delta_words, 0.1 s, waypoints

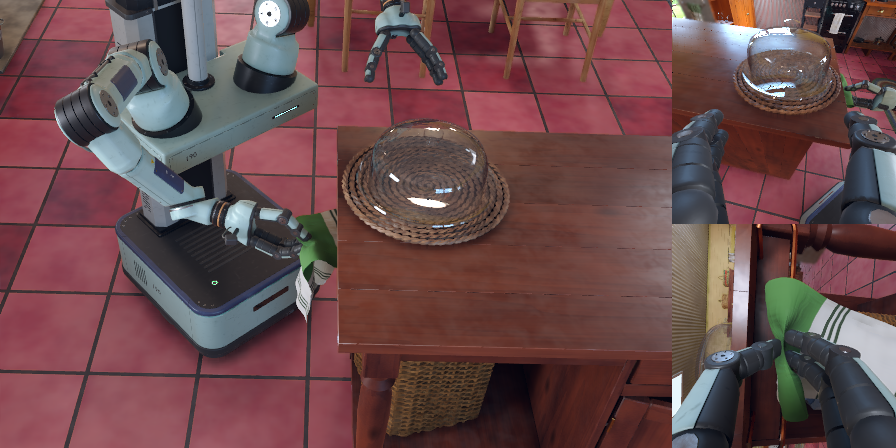R -28 1237 1287, 95 10 -29, -10 100 0, 0, tips 0 -12 175, 15 10 177, -15 9 178. L 210 1032 1662, 14 53 -84, -97 -11 -23, 152, tips 0 92 177, 15 -91 178, -15 -91 178. Camera 2022, 3 68 73, 100 -4 0

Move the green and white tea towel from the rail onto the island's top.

R left 20 up 20 near 30 tipleft 4t500505499i500497499m500495498 L right 0
